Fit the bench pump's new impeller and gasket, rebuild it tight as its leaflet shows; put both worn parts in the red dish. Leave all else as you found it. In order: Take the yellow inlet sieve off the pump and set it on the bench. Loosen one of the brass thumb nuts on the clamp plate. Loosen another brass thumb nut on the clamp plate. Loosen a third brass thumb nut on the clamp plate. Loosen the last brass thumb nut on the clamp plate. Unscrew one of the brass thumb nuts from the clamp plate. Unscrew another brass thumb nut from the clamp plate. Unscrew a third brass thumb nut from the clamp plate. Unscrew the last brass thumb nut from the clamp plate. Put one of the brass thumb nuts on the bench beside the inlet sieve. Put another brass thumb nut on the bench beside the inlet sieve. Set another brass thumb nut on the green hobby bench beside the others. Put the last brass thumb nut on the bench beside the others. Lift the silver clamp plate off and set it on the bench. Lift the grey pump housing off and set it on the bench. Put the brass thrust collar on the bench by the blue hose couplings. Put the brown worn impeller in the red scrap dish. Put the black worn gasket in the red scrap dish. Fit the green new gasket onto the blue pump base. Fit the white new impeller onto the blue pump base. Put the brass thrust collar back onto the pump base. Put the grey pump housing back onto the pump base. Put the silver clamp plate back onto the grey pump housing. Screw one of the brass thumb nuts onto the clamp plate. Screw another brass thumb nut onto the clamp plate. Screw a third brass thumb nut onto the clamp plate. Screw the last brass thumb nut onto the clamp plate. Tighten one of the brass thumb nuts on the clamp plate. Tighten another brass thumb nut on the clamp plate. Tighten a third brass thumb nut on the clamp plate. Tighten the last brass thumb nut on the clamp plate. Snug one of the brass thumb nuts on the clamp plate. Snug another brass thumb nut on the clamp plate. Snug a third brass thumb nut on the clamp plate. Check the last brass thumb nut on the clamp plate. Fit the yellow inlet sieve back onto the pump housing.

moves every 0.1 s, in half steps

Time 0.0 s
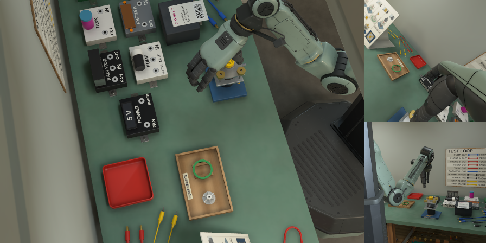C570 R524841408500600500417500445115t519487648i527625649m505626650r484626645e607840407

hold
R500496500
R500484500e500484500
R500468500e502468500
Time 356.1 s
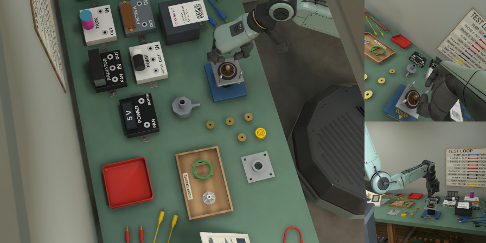C570 R532861429500600500401500483012t522534629i523578631m507552589r486549580e645811420

hold
Rt500501500
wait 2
R500522500
R500544500
R502552498
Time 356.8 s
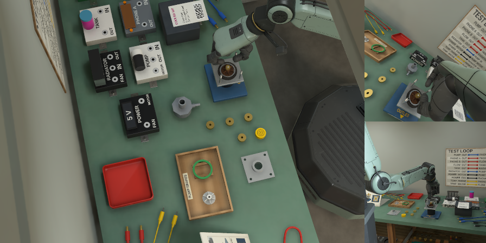C570 R532865429500600500401500483011t522535629i523578631m507552589r486549580e645811420

R502550500
R502542500
R500530500500500500500
R500514500
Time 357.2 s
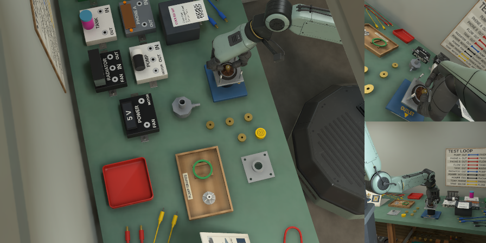C570 R532875429500600500401500483011t522535629i523578631m507552589r486549580e645811420

hold
Rm501501501
R500500500
Rt500501500i500498500
Rt500505500i501495500
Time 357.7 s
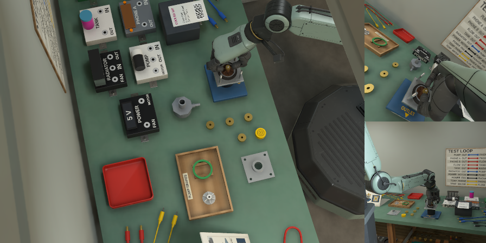C570 R533875429500600500401500483011t522535629i523577631m508553590r486549580e645811420

Ri501495500
Ri501495500
Ri500495500
Rt500496500i500495500
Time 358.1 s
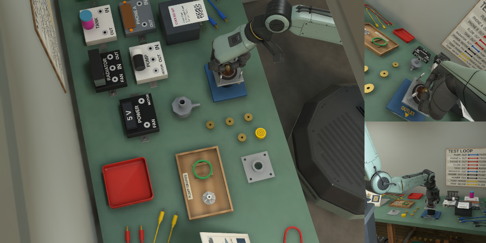C570 R533875429500600500401500483003t522539629i524571631m508553590r486549580e645811420

Ri500495500
Rt500500499i500499499m499500499
Rt501504499i501498498m500500497r500500497
Rt501505499m500499496r500500496
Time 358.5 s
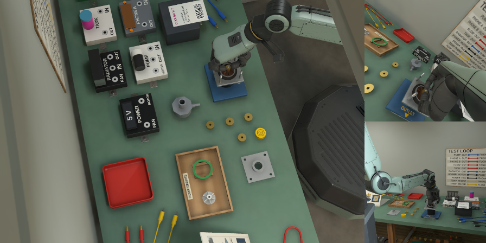C570 R532875429500600500401500483003t522538628i525568630m508553588r486549579e645811420

Rt500504499i500497499m500500496
Rm500500496r500500497
Rt500504499i500497499m500500496r500500497
Rm500500496r500500497
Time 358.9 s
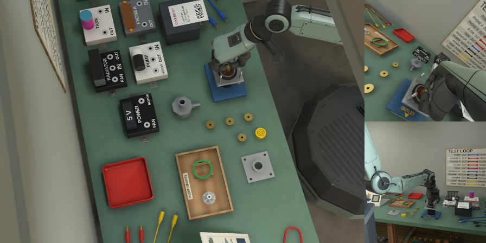C570 R532875429500600500401500483002t522540628i524568630m508553583r486549574e645811420

Ri501496499m500500496r500501497
Rm500500496r500501497
Rm500500497r500501497
hold
